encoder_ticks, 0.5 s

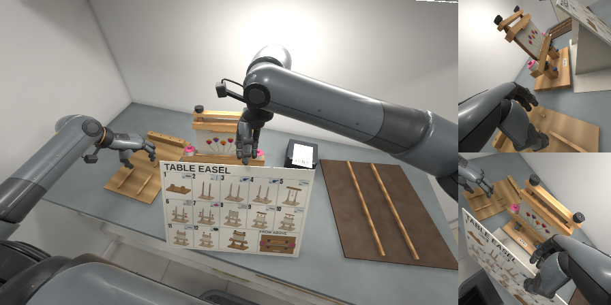R joints 79 32 -63 105 87 -93 69, 446 80 297, -58 -11 -81, 76 30 -58, 30, tips 17 23 124, 26 70 125, 6 70 125, -15 70 121. L joints -17 57 16 110 82 -67 -39, 448 450 139, 0 0 -100, -77 64 0, 57, tips 17 -10 124, 27 -83 125, 6 -83 125, -13 -40 66. Torso joints 692. Base. Head 17 49. Camera 125 23 684, 63 19 -75, 29 -96 0
2946,2416,1330,3244,3039,988,2832,30,17,23,124,26,70,125,6,70,125,-15,70,121,1858,2699,2224,3299,2982,1280,1606,57,17,-10,124,27,-83,125,6,-83,125,-13,-40,66,692,0,0,2048,2241,2605

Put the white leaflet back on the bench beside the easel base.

2906,2555,1396,3391,3094,953,2839,30,17,23,123,25,70,125,6,70,125,-15,71,121,1857,2699,2225,3300,2981,1280,1606,56,17,-10,124,27,-82,125,6,-83,125,-13,-40,66,692,0,0,2048,2241,2605
